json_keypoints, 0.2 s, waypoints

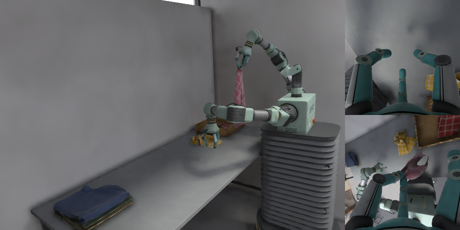R 439 -62 1364, 35 28 -90, -63 -63 -44, 62, tips 0 -6 145, 86 50 138, -9 8 145. L 437 391 894, 0 0 -100, 94 34 0, 56, tips 0 36 147, 31 -18 146, -31 -18 147. Base. Camera -352 1747 1492, 61 -75 -24, -78 -61 -8
{"right": {"points": [397.1, -95.7, 1471.8, 464.6, -36.0, 1382.5, 412.8, -88.0, 1346.2], "thumb": [0.0, -5.8, 144.7], "index": [85.6, 49.8, 137.6], "middle": [-8.7, 8.3, 145.1]}, "left": {"points": [437.2, 391.1, 1014.2, 472.8, 404.1, 894.2, 401.3, 378.0, 894.3], "thumb": [0.0, 36.0, 146.6], "index": [31.4, -18.0, 146.4], "middle": [-31.1, -18.0, 146.9]}, "base": [0.0, 0.0, 0.000]}

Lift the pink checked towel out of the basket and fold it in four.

{"right": {"points": [396.9, -95.6, 1471.8, 459.8, -40.4, 1379.4, 417.2, -83.2, 1349.4], "thumb": [0.0, 2.9, 140.7], "index": [85.5, 49.8, 137.7], "middle": [1.7, -1.0, 138.9]}, "left": {"points": [437.3, 391.2, 1014.2, 472.9, 404.2, 894.1, 401.4, 378.1, 894.2], "index": [31.4, -18.1, 146.3], "middle": [-31.1, -17.9, 147.0]}}
